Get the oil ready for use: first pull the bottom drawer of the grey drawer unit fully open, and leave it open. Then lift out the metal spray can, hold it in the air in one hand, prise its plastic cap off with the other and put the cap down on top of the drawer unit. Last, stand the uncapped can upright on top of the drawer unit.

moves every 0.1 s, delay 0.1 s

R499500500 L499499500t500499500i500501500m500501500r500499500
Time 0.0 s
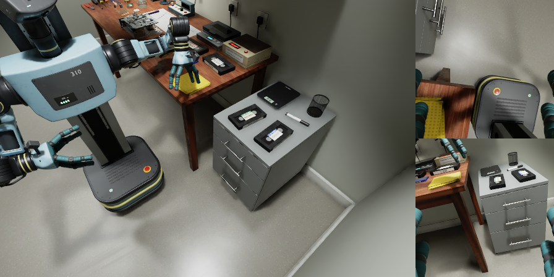C550 R394638358579519558554521419112t519434631i519566631m481566631r481434631e306674368 L475636443504593463435474428112t519566631i519434631m481434631r481566631e442631516

L502503498499500501500t500488500i500512500m500512500r500488500
L506509495497500502500
L514521489492500506500t500489500i500511500m500511500r500489500
L522534483488500509500t500489500i500511500m500511500r500489500e496514496
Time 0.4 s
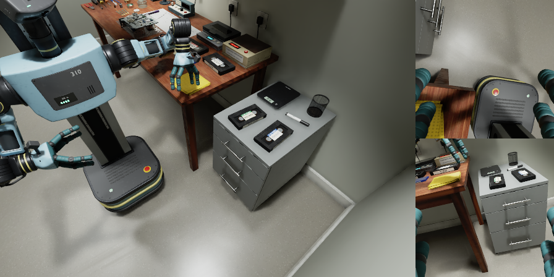C550 R394638358579519558554521419112t519434631i519566631m481566631r481434631e306674368 L476637442502592461436472429096t519556631i519444631m481444631r481556631e442631516

L530545477484500512500t500489500i500511500m500511500r500489500e498518493
L535552473481500514500t500489500i500511500m500511500r500489500
L536555471481500514500t500489500i500511500m500511500r500489500
L536555471482500514500t500489500i500511500m500511500r500489500
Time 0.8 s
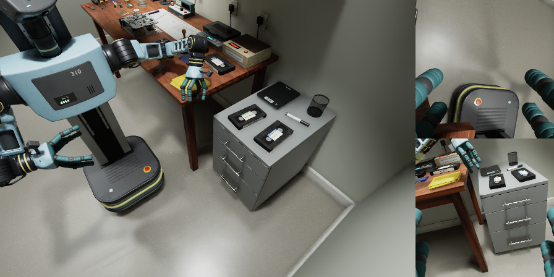C550 R394638358579519558554521419112t519434631i519566631m481566631r481434631e306674368 L486651434489583446441450436072t519543631i519455631m481455631r481545631e442635514

L534552471484500512500t500489500i500511500m500511500r500489500
L532548472487500510500t500488500i500511500m500511500r500489500
L529543472491500507500t500493500i500512500m500512500r500488500
L527539473494500505500t500494500i500505500m500505500r500495500
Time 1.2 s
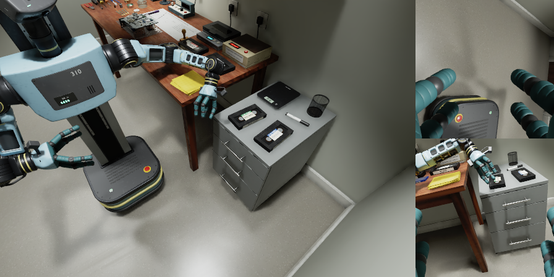C550 R394638358579519558554521419112t519434631i519566631m481566631r481434631e306674368 L497668425477570432449432447047t519530632i519467632m481467632r481533632e448637509

L524534474498500502500t500496500i500506500m500506500r500494500
L521529475501501500500t500494498i500507498m500507498r500493498
L518524476505501498500t500486496i500521494m500521494r500479494
L516519476508501496500t500501500i500502500m500502500r500498500
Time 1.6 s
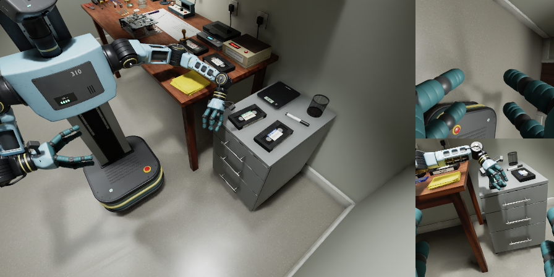C550 R394638358579519558554521419112t519434631i519566631m481566631r481434631e306674368 L504679416473567431451429450032t519524631i519475631m481475631r481525631e458635502

L514515477512501493500t500504501
L511510479516502491500t500507502
L509506480519502489500i500495501m500495501r500505501
L507503480520503488500
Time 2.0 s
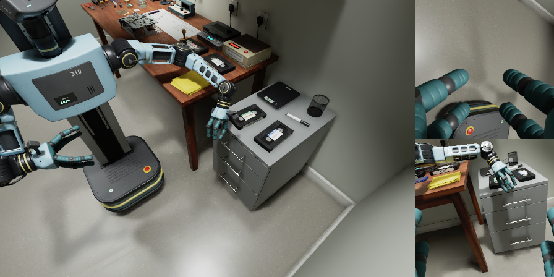C550 R394638358579519558554521419112t519434631i519566631m481566631r481434631e306674368 L509685409476578442445440442032t519525631i519477631m481477631r481523631e467630494

L506501479521503487500
L505501478522503487500
L504501478522503486500
L504501478522503486500
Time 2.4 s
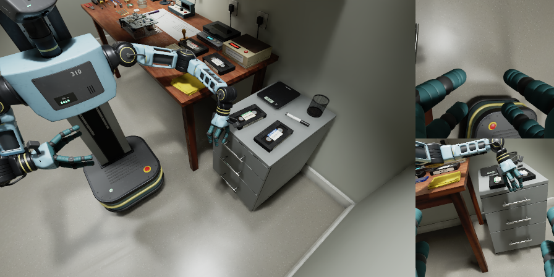C550 R394638358579519558554521419112t519434631i519566631m481566631r481434631e306674368 L511687403485592463437463432033t519525631i519475631m481475631r481525631e471632484

L504501478522503486500
L504501478522503486500
L503501478522503486500
L503502478522503487500
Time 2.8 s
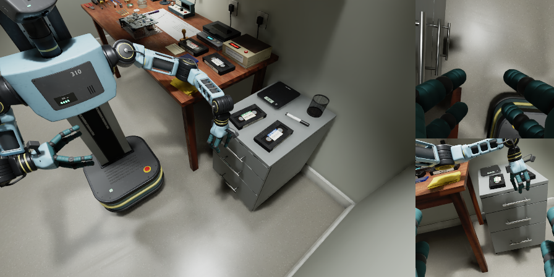C550 R394638358579519558554521419112t519434631i519566631m481566631r481434631e306674368 L513688396498599488431490429033t519525631i519475631m481475631r481525631e474636470

L503502478523503487500
L503503478523503487500
L503503478522503486500
L503503479522504487500
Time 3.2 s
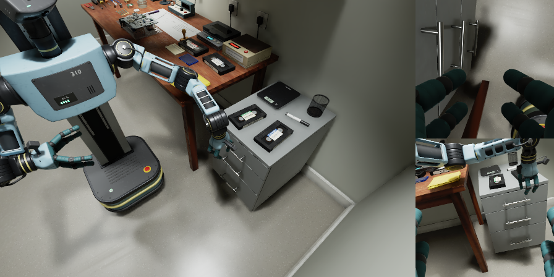C550 R394638358579519558554521419112t519434631i519566631m481566631r481434631e306674368 L515689390512598513429518432033t519525631i519475631m481475631r481525631e475637453

L502504479522504487500e489491445
L502504480521504488500e487487444
L502503483518503489500e485487450
L502501488514502491500e485489461
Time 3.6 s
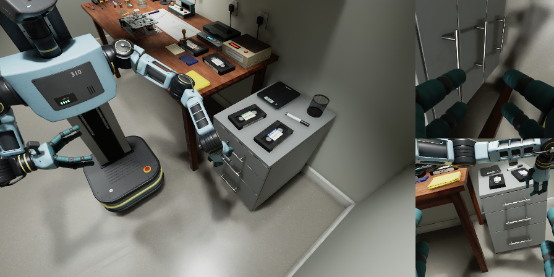C550 R394638358579519558554521419112t519434631i519566631m481566631r481434631e306674368 L517690383526590536430543442033t519525631i519475631m481475631r481525631e472635435

L501500493509501494500
hold
hold
hold
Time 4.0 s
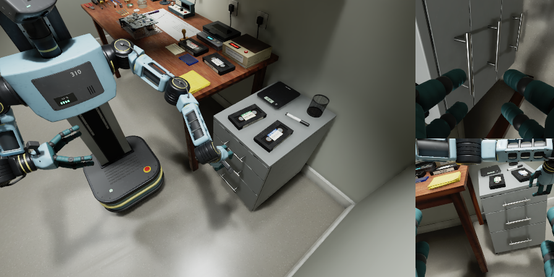C550 R394638358579519558554521419112t519434631i519566631m481566631r481434631e306674368 L517690381532584545433553448033t519525631i519475631m481475631r481525631e468632425

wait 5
L499499501
Le502493500
Le504486500
L499499501e505481498
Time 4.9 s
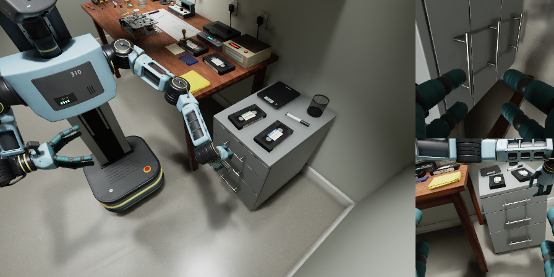C550 R394638358579519558554521419112t519434631i519566631m481566631r481434631e306674368 L517691381532584545433553448033t519525631i519475631m481475631r481525631e468631425

Le504479497
Le503477495
Le502477493
Le500477492
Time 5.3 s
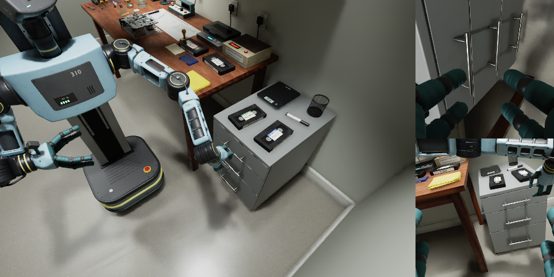C550 R394638358579519558554521419112t519434631i519566631m481566631r481434631e306674368 L517691381532583545433553449033t519525631i519475631m481475631r481525631e470625424

Le498477491
hold
hold
hold
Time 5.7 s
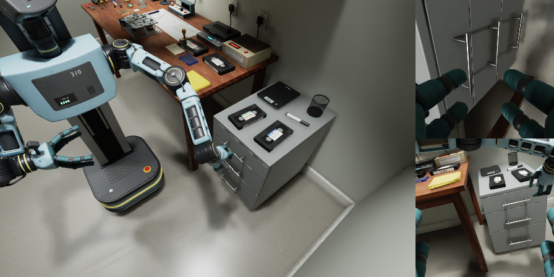C550 R394638358579519558554521419112t519434631i519566631m481566631r481434631e306674368 L517690381532584545433553448033t519525631i519475631m481475631r481525631e470618422

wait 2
L499500501
R499502501 L499502501
R499505501e501506499 L499505501e499503498
R499510501e501511499 L499509501e499508498
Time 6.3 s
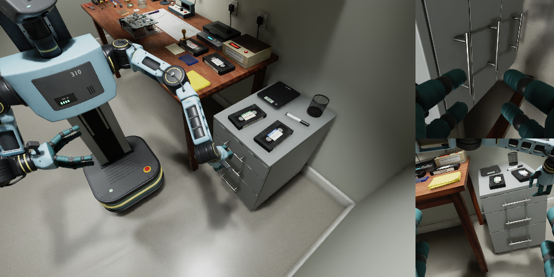C550 R394638358579519558554521419112t519434631i519566631m481566631r481434631e306674368 L517691381532584545433553448033t519525631i519475631m481475631r481525631e470617422

R499514500e501516498 L500513501e499513499
R500518500e501519498 L500517500e499519499
R500522500e501523499 L499522501e499523499
R500526501e501526500 L499526501e499527499
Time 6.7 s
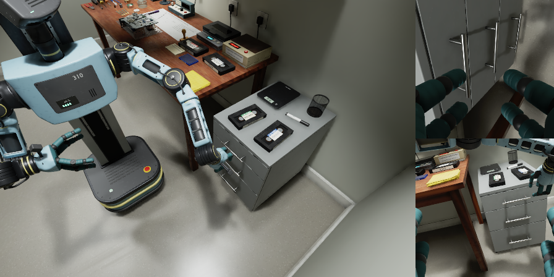C550 R394642358579519558554521419112t519434631i519566631m481566631r481434631e306679368 L517695381532584544433553448033t519525631i519475631m481475631r481525631e470621421

R499529501e500528501 L499530501e499530499
R499533501e498529503 L500533500e498533498
R499532501e498529502 L499532500e498532498
R499531500e499528501 L499530500e498531498
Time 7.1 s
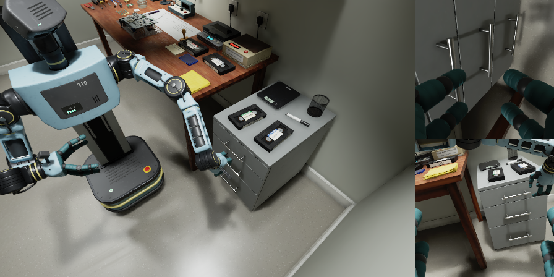C550 R394651358579519558554521419112t519434631i519566631m481566631r481434631e306687368 L517704381532584545433553448033t519525631i519475631m481475631r481525631e470630421

R499529500e500528500 L499528501e499529499
R499528500e501528499 L500527501e500528499
R500527501e501528499 L500527501e500528500
R500527501e501528499 L500527500e500529499
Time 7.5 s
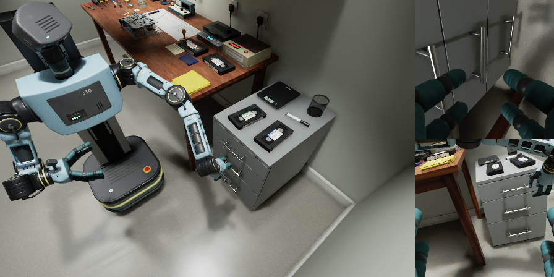C550 R394661358579519558554521419112t519434631i519566631m481566631r481434631e305697369 L517714381532584545433553448033t519525631i519475631m481475631r481525631e470639421

R500528501e500528500 L500527500e499529499
R499527501e500528499 L499526500e500528499
R499528500e500528500 L499527501e500529500
R499527500e500528499 L499527501e500528500
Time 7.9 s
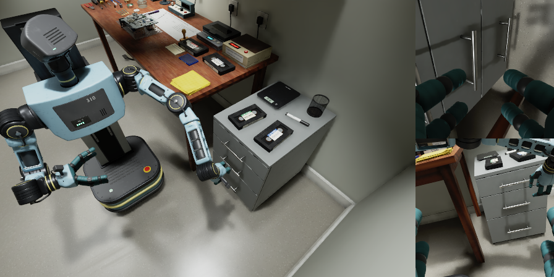C550 R394671358579519558554521419112t519434631i519566631m481566631r481434631e305706369 L517723381532584545433553448033t519525631i519475631m481475631r481525631e470649421

R500528500e500528500 L500528501e499529499
R500528501e500528500 L500527501e499529499
R500527501e501528500 L500526500e500528499
R499526501e501528499 L499526500e500528500
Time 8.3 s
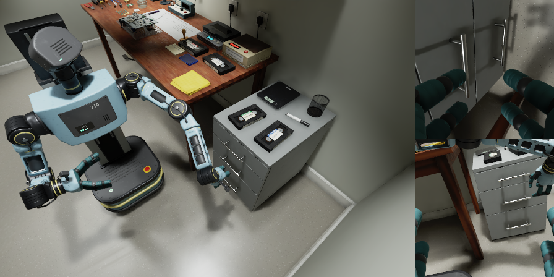C550 R394680358579519558554521419112t519434631i519566631m481566631r481434631e305715369 L517733381532584545433553448033t519525631i519475631m481475631r481525631e470658421

R499527500e500528499 L499528500e500529499
R499528500e500528499 L499527501e500529500
R499527500e500528499 L500527501e500528500
R500528501e500528500 L500527501e500529500
